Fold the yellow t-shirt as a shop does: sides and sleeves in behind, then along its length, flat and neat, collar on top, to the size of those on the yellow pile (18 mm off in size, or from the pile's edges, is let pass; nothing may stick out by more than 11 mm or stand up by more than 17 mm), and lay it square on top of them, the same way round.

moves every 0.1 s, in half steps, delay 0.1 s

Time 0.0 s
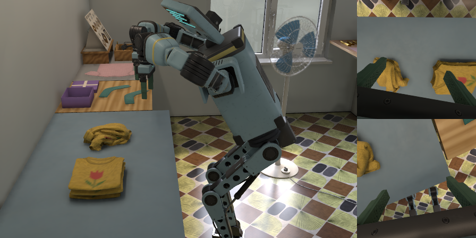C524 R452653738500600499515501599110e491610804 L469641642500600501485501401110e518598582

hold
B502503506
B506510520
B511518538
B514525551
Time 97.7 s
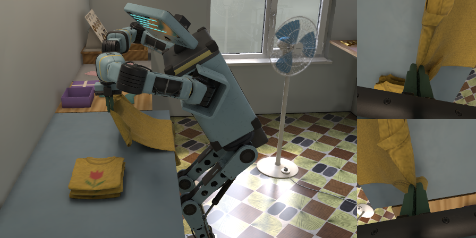C524 R422667722503600500400503493002e445609796 L426666655503600500600497507002e460608587

R476524501500500494500 L476524499502500494500
R476524501500500494500 L474524499500500494500
R476524499500500494500 L474524501500502494500
R476524499500500494500 L476524501500502494500
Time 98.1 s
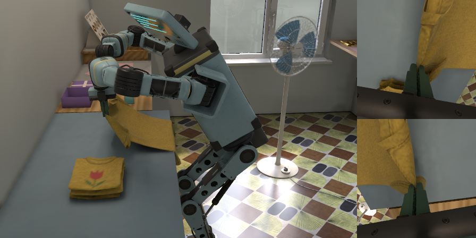C524 R416672722509600500401509493002e442613793 L420672655509600500599491507002e457611589

R476524501500500494500 L476524499500500494500
R476524501502500494500 L476524499502500494500
R476524499502500494500e490512482 L476524501502500494500
R478524499500502494500e490512482 L476524501500500494500
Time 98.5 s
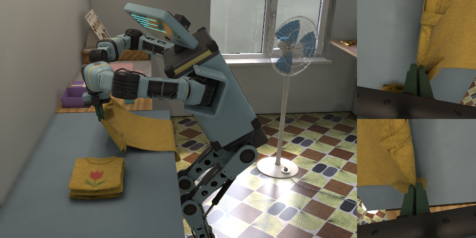C524 R410678722514599501401514493002e440617790 L415678655513599501599487507002e454615592

R478524501500502494500e490514482 L476524501500502492500
R476526501500500492500e490518482 L478526501500502492500
R476524501500500492500e487518478 L478526499500500492500
R476524499502500494500 L476524499500500494500
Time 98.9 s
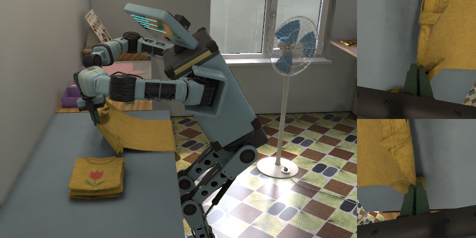C524 R405683722519598501402519494002e438620787 L410683655519598501598481506002e450620596

R478526499502500494500 L476526499500500494500
R478526499500500492500 L476526501500500492500
R476524501500500492500 L476524501502500492500
R476524501502500492500 L478524501502500492500
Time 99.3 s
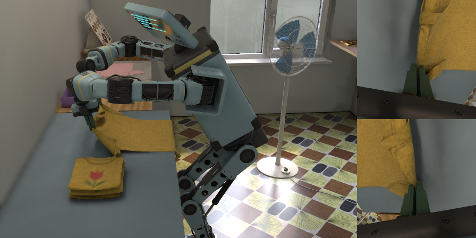C524 R401689721525597501403525494002e435624782 L405689655525597501597475506002e447624601

R478524499502500494500 L478524499500500492500
R478526499500500494500 L478524499500500492500
R476526501500500492500 L478526501500500494500
R476526499500500492500 L478526501500500494500
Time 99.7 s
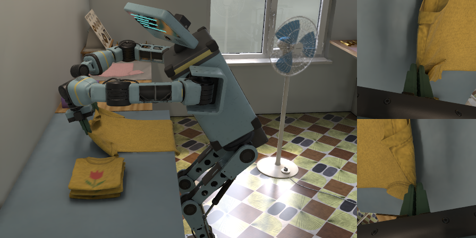C524 R396694721530595502405530494002e433629776 L400694654531595502595469506002e444629608

R478524499502500494500 L478524499500500492500
R480522500502500494500 L480522498500500492500
R482520500500500494500 L482520500500500494500
R488514500500500496500 L488514500
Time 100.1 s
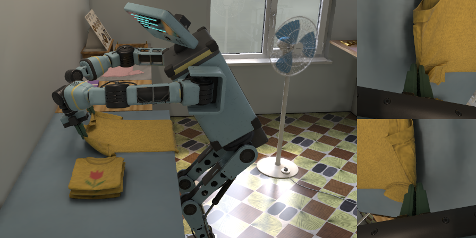C524 R391699721536593502407536494002e432634768 L395699654536593502593464506002e442634615

R492508500 L492508500500500498500
hold
hold
hold
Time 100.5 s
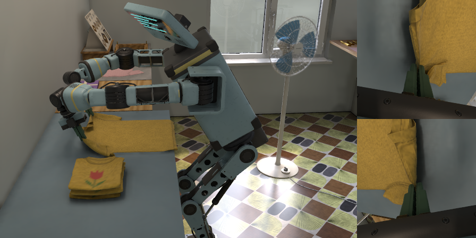C524 R390701721537593502407537494002e432636765 L394701654537593502593463506002e441636620

hold
R500500500500500498500
hold
hold
hold
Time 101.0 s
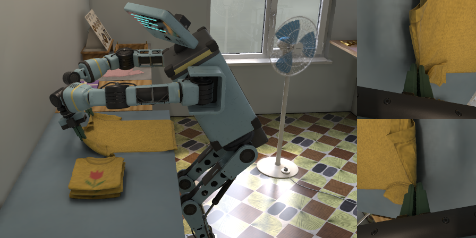C524 R390701721538593502408538494002e432637764 L394701654537593502593463506002e441636619

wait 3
R498502500 L498502500
R496502500 L498504500
R494506500 L496506498
R490508498 L492508498
R488512498 L488512498
